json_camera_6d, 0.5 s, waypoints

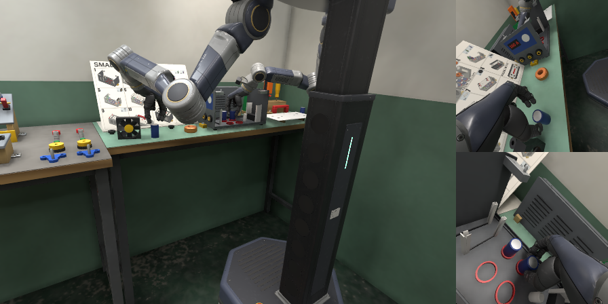R 27 -195 1256, -8 94 34, -74 -29 61, 20, tips 14 29 123, 25 66 125, 5 63 124, -10 43 56, -22 41 51. L -276 -125 941, -5 94 33, -45 28 -85, 42, tips 15 -19 125, 23 -75 125, 7 -76 125, -10 -40 66, -22 -39 60. Base. Camera 1104, 5 -94 -34
{"right": {"position": [0.027, -0.195, 1.256], "rotation": [-0.666, 0.206, -0.718, -0.742, -0.286, 0.606], "gripper": 0.020, "thumb": [0.014, 0.029, 0.123], "index": [0.025, 0.066, 0.125], "middle": [0.005, 0.063, 0.124], "ring": [-0.010, 0.043, 0.056], "little": [-0.022, 0.041, 0.051]}, "left": {"position": [-0.276, -0.125, 0.941], "rotation": [0.892, 0.192, -0.409, -0.449, 0.277, -0.849], "gripper": 0.042, "thumb": [0.015, -0.019, 0.125], "index": [0.023, -0.075, 0.125], "middle": [0.007, -0.076, 0.125], "ring": [-0.010, -0.040, 0.066], "little": [-0.022, -0.039, 0.060]}, "base": [0.000, 0.000, 0.000]}

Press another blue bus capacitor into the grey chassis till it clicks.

{"right": {"position": [0.026, -0.191, 1.256], "rotation": [-0.665, 0.208, -0.718, -0.743, -0.279, 0.608], "gripper": 0.030, "thumb": [0.014, 0.023, 0.123], "index": [0.025, 0.072, 0.125], "middle": [0.005, 0.069, 0.124], "ring": [-0.011, 0.042, 0.056], "little": [-0.021, 0.041, 0.052]}, "left": {"position": [-0.276, -0.125, 0.941], "rotation": [0.892, 0.192, -0.409, -0.449, 0.277, -0.849], "gripper": 0.042, "thumb": [0.015, -0.019, 0.124], "index": [0.023, -0.076, 0.125], "middle": [0.006, -0.076, 0.125], "ring": [-0.010, -0.040, 0.066], "little": [-0.021, -0.039, 0.060]}, "base": [0.000, 0.000, 0.000]}
